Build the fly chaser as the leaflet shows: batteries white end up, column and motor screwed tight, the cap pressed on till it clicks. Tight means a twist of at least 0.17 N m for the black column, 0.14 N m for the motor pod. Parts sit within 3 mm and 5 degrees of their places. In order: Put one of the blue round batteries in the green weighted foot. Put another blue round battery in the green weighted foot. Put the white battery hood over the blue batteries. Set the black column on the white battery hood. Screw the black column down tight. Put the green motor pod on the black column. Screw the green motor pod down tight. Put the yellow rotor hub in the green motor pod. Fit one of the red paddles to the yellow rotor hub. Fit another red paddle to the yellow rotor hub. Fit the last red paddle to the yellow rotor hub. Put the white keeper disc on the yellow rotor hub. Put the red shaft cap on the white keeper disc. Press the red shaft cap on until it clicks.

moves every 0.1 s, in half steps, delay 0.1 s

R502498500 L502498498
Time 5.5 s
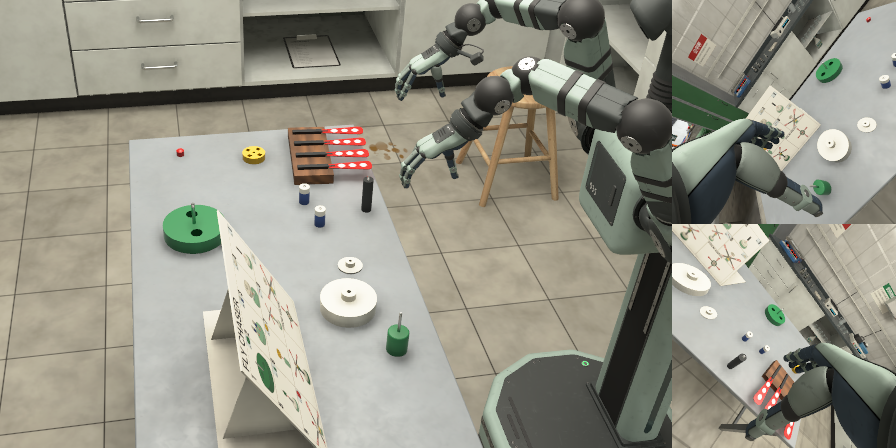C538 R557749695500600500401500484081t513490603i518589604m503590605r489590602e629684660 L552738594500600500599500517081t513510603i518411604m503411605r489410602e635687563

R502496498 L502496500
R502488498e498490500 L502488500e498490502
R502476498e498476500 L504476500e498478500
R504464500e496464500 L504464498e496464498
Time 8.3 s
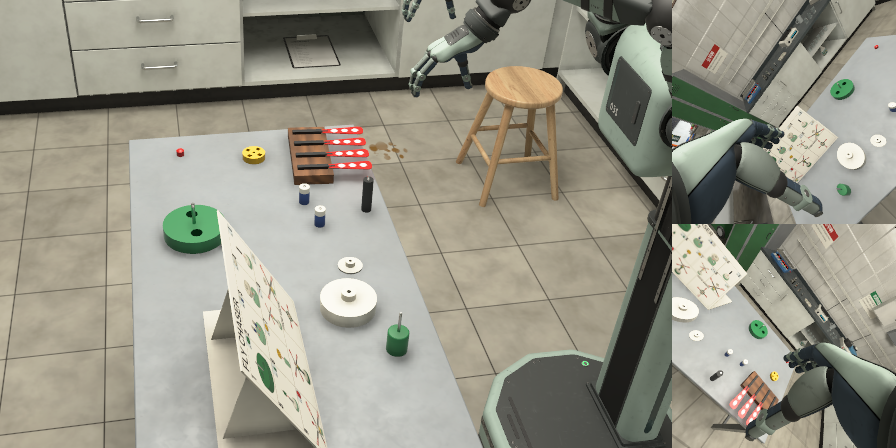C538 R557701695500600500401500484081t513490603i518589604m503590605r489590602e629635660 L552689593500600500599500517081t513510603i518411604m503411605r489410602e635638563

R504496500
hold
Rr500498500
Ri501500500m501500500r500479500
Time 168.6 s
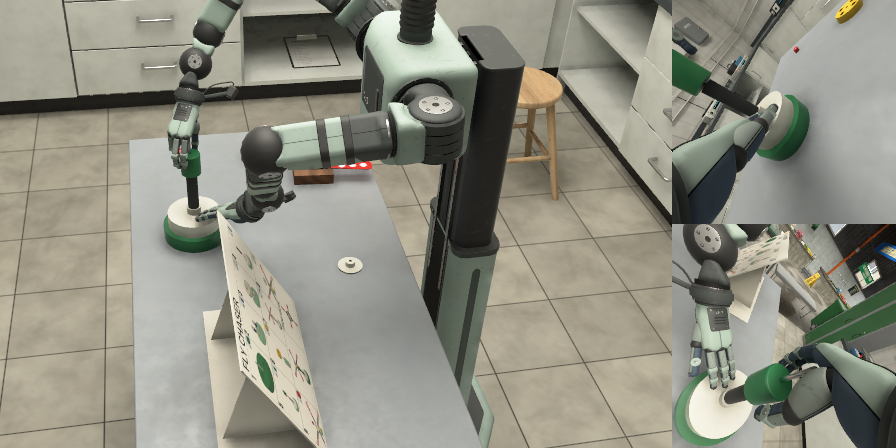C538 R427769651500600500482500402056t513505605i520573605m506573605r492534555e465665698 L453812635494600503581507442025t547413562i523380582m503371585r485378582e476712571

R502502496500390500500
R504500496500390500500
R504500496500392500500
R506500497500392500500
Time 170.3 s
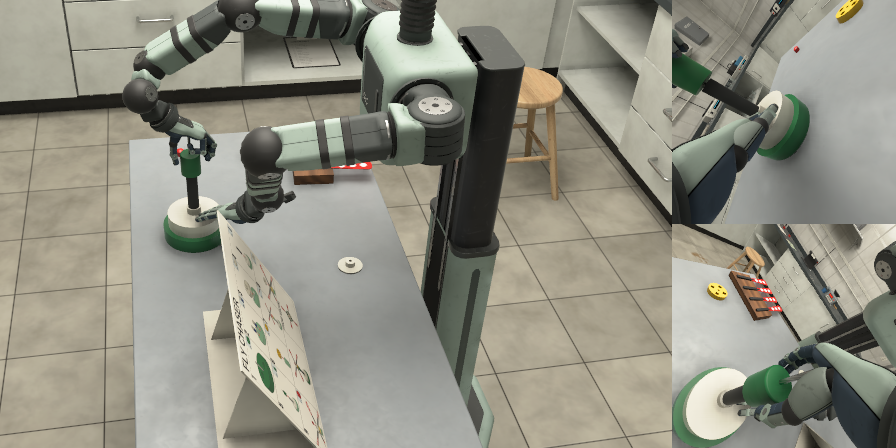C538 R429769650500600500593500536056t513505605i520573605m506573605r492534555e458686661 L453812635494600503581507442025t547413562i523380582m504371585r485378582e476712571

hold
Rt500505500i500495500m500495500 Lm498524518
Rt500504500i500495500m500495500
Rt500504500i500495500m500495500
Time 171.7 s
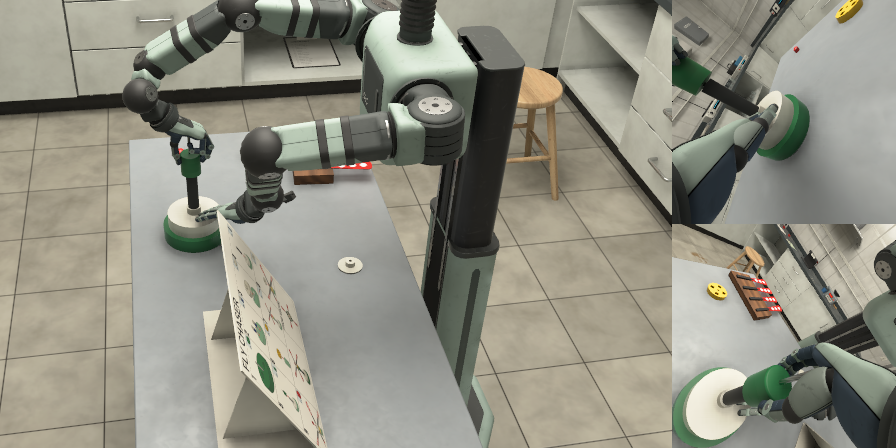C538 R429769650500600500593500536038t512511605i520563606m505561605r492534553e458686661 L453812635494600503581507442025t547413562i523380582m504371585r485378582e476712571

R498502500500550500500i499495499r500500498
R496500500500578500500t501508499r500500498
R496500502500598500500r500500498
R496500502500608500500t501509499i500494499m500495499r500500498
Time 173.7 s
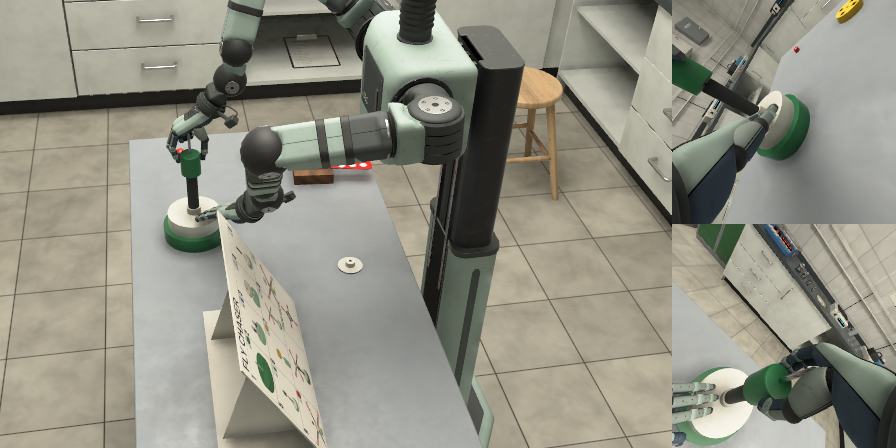C538 R428769652500600499400500495037t514513604i520563605m506561605r492536547e468657679 L453811635494600503581507442025t547413562i523380582m504371586r485378582e476712571

R508502505504598500500
R508504505502608500500
R508504503502610498500 Lm498525519
R506502501502610498500
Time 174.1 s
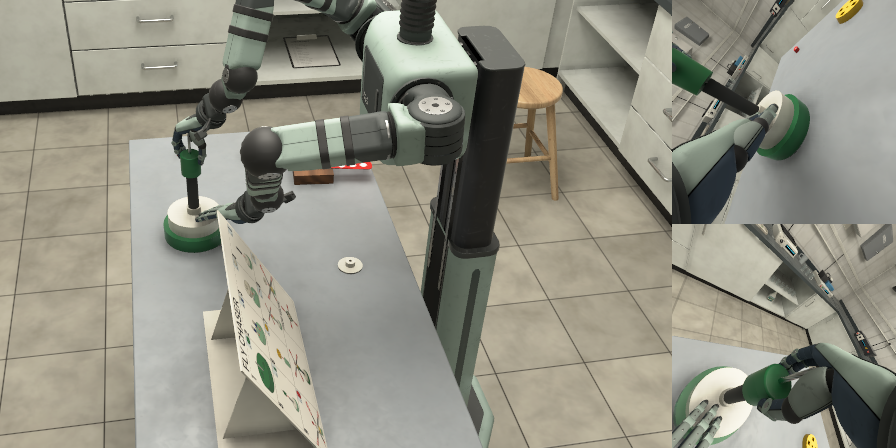C538 R429769652499600499422500562037t514512604i520563605m505560605r492536547e470661660 L453812635494600503581507442025t547413562i523380582m504371586r485378582e476712571

R506502501502610498500
R504502498502602498500t498510499i500494499m500496499
R504502498502580498500
R504502500500556498500
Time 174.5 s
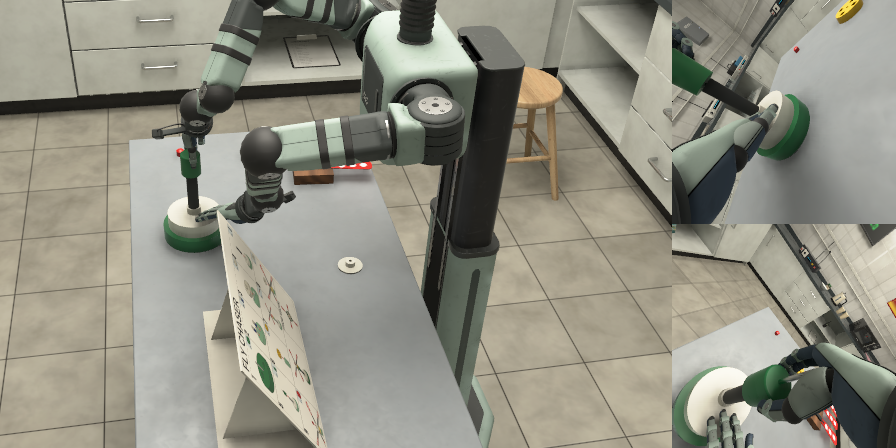C538 R429769652500600500486500599037t513511605i520562605m505559605r492536547e468670652 L453812635494600503581507442025t547413562i523380582m504371586r485378582e476712571

R502502500500528500500 Lm497525519
hold
hold
Rt500507499i499497499m500498499
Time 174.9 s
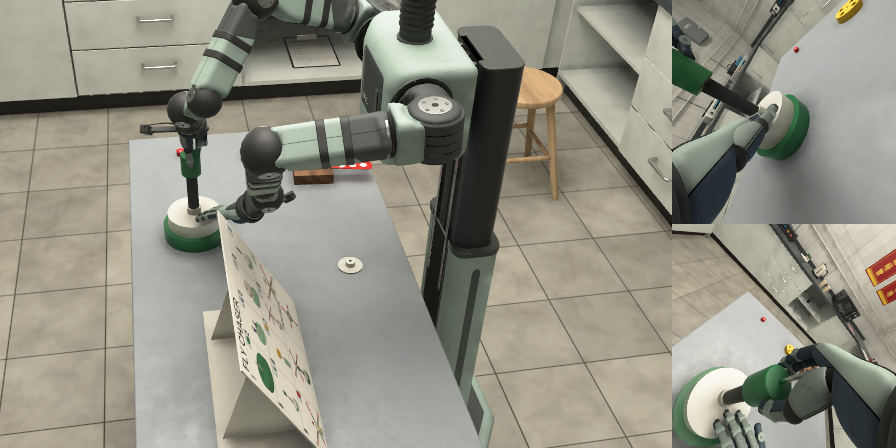C538 R429769652499600500504500600037t512511605i521562605m505559605r492536547e466675651 L453812635494600503581507442025t547413562i523380582m503371586r485378582e476712571

Rt500502500i500499500m500499500
R502500502t500499500i500501500m500501500
hold
Rt500499500i500501500m500501500
Rt500499500i500501500m500502500
Rt500496500i500504500m500504500 Lm498525519
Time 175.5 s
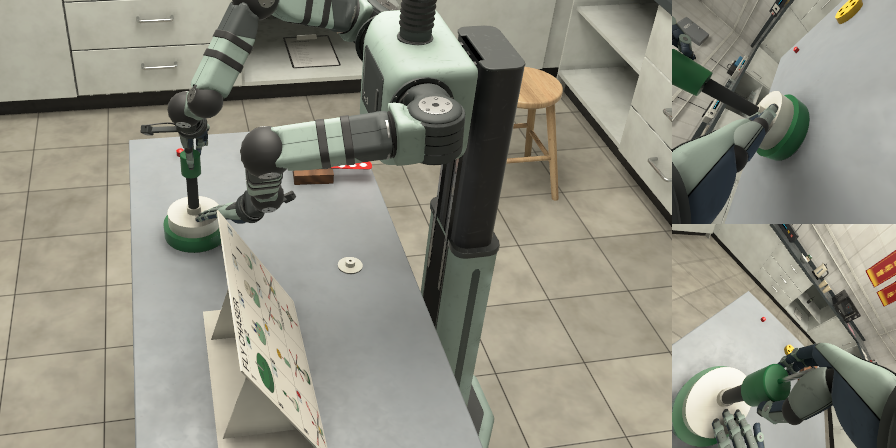C538 R430769652500600500504500600040t512509605i521563605m505560605r492536547e466675651 L453812635494600503581507442025t547413562i523380582m503371586r485378582e476712571

Rt500494500i500508500m500510500r500499503
Rt500494500i499509500m500511500r500499504 Lm499525518
Rt500497500r500499504
Rt501500500r500499505
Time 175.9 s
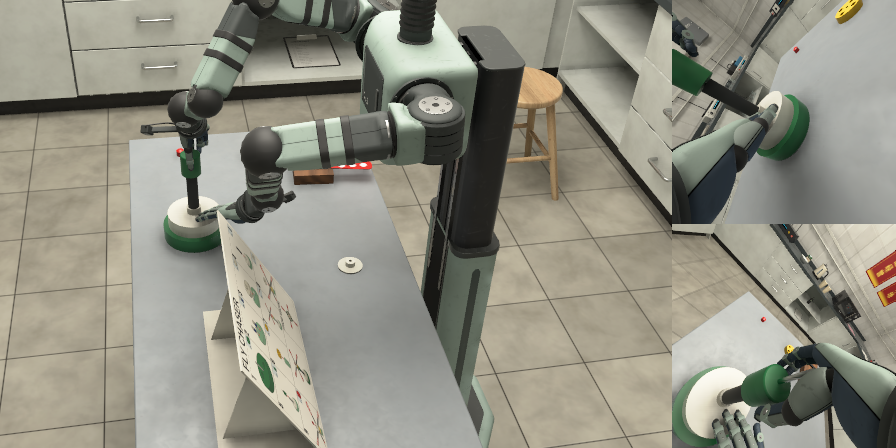C538 R430769652500600500504500600052t512505605i521570605m505569605r492535549e466675651 L453812635494600503581507442025t547413562i523380582m503371586r485378582e476712571

Rt500502500m500502500r500499504
Rr500499504 Lm498526519
R500502500t500501500r500500502
R500502500500494500500
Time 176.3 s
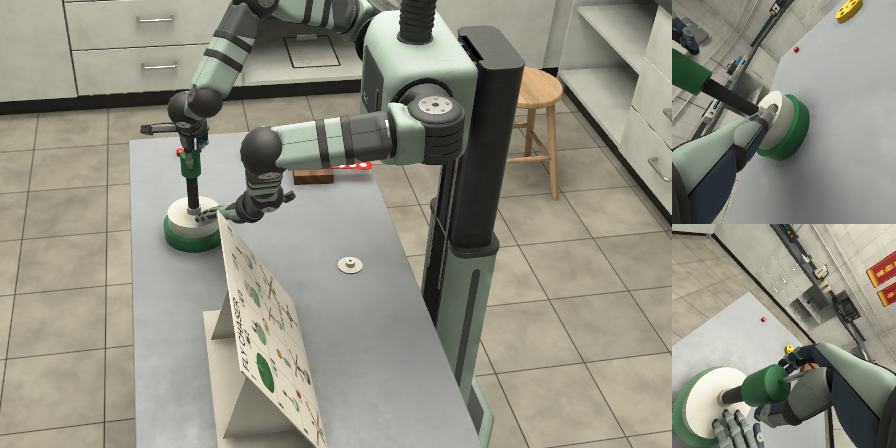C538 R430769652500600500504500600056t512505605i520573605m505573605r492534555e466675651 L453812635494600503581506442025t547413562i523380582m504371585r485378582e476712571

R500502502500476500500 Lm498526520
R500500504500450500500
R500500504498422500500
R498500504498402500500 Lm498525520
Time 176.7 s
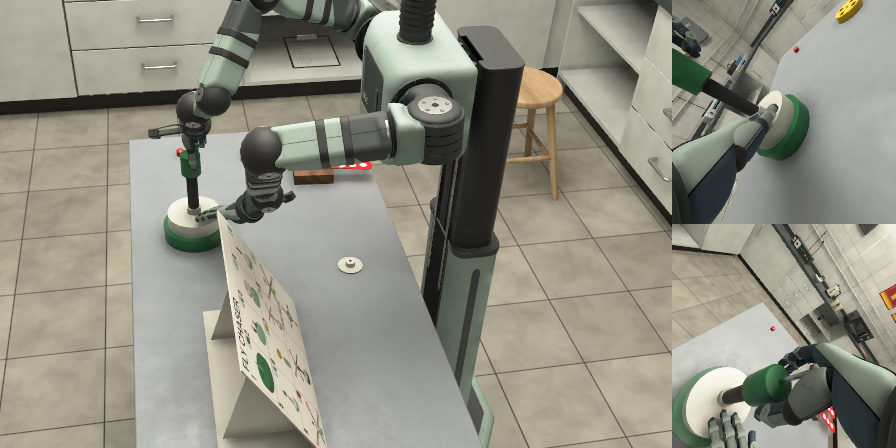C538 R429769652500600500479500598056t513505605i520573605m505573605r492534555e467672651 L453812635494600503581507442025t547413562i523380582m504371585r485378582e476712571

R498500504498392500500e513454533
R496500504500390500500
R496500504498390500500 Lm499525520
R494500501498394500500
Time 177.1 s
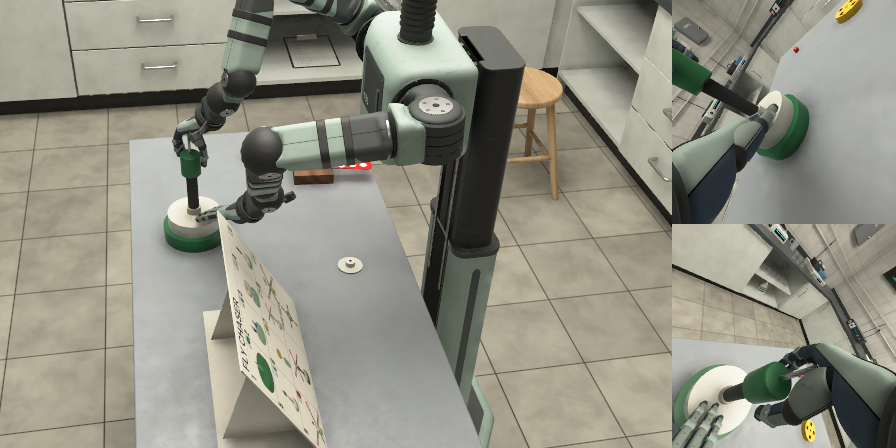C538 R429769653500600501416500555056t513505605i520573605m505573605r492534555e470662658 L453812635494600503581506442025t547413562i523380582m503371585r485378582e476712571

R494500501498404502500 Lm499525519
R494498501498410502500e492486592
R494498499498412500500
R494498497498412500500 Lm498526519
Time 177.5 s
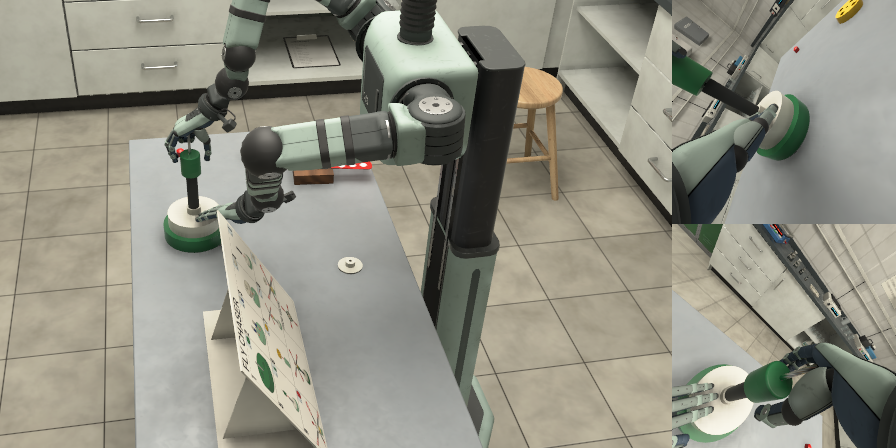C538 R428769653500600500401500489056t513505605i520573605m505573605r492534555e469657674 L453812635494600503581507442025t547413562i523380582m504371586r485378582e476712571

R494500497498410502500
R494500497498400502500
R496500496498392500500 Lm499525519
R496500496498390500500
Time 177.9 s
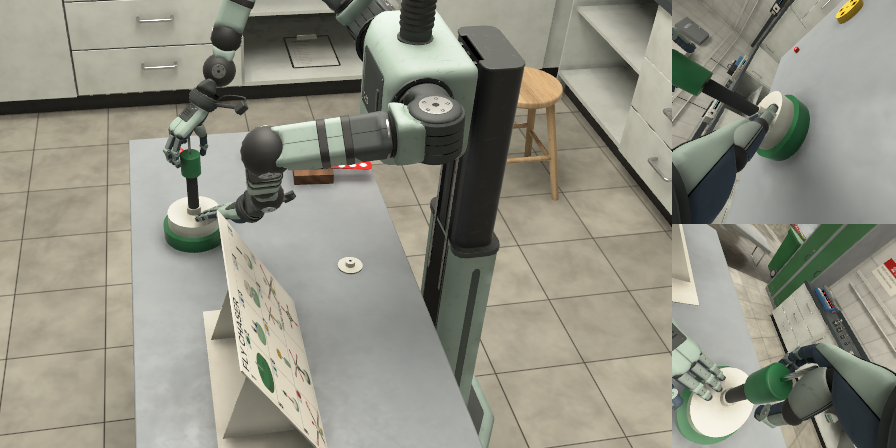C538 R427769652500600500430500429056t513505605i520573605m505573605r492534555e467660694 L453811635494600503581507442025t547413562i523380582m503372586r485378582e476712571

R496500496500390500500
R498500496500388500500
R501500494500390500500
R503502494498392500500 Lm499524519
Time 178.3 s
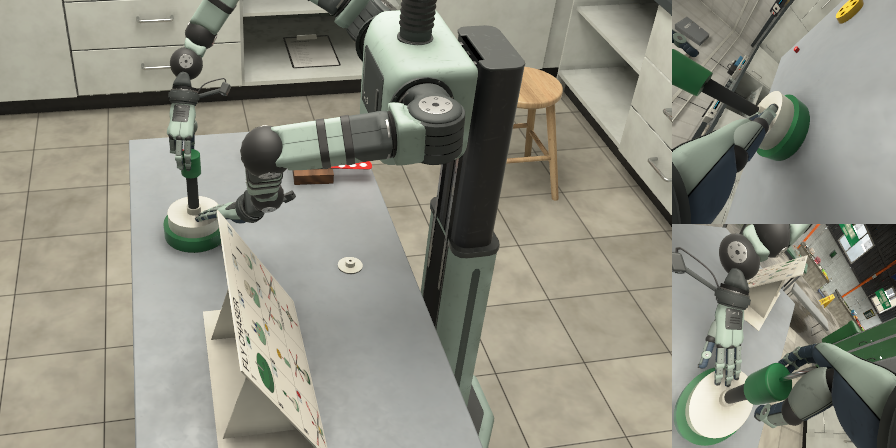C538 R427769651500600500502500400056t513505605i520573605m505573605r492534555e463667696 L453811635494600503581507442025t547413562i523380582m504371586r485378582e476712571

R504502496500390500500
R506500497500390500500
R506500497500392500500 Lm499525519
R506500499500392500500
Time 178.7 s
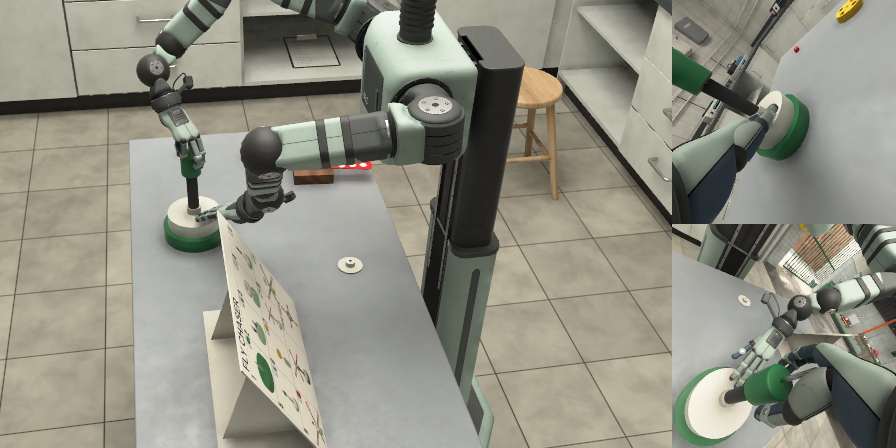C538 R428769650499600500573500431056t513505605i520573605m505573605r492534555e458676686 L453812635494600503581507442025t547413562i523380582m504371585r485378582e476712571

R506502501500392500500
R506500501500392500500
R506500501502398498500
R504500500502420498500
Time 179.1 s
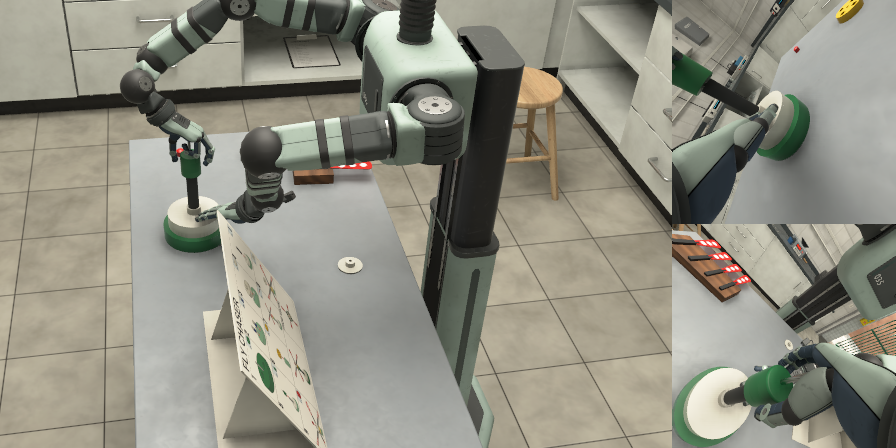C538 R429769650500600499600500503056t513505605i520573605m505573605r492534555e456685672 L453811635494600503581507442025t547413562i523380582m504371586r485378582e476712571

R504500500500444500500
R502500502500474500500
R502500502500492500500
hold
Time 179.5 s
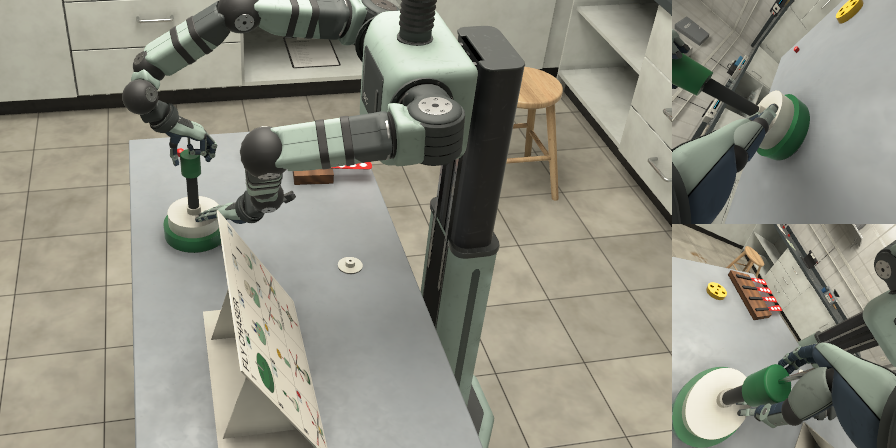C538 R429769650500600500593500536056t513505605i520573605m505573605r492534555e458687661 L453812635494600503581507442025t547413562i523380582m504371586r485378582e476712571

Lm498525519
Rt500502500i500497500m500498500
Rt500505500i500495500m500495500
Ri500495500
Rt500504500i500495500m500495500
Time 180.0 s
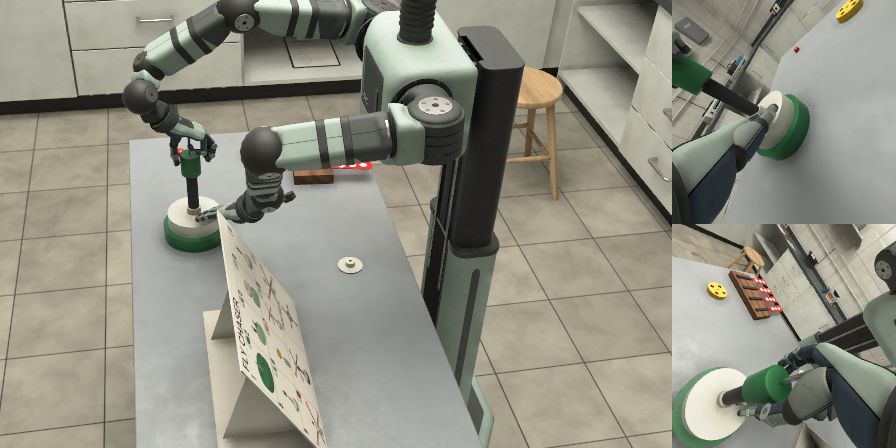C538 R429769650500600500593500536052t513507605i520571605m505572605r492534555e458687661 L453812635494600503581507442025t547413562i523380582m504371586r485378582e476712571

Rt500504500i500495500m500495500
Rt500504500i500495500m500495500
Rt500499500i500495500m500495500
Ri500495500m500495500
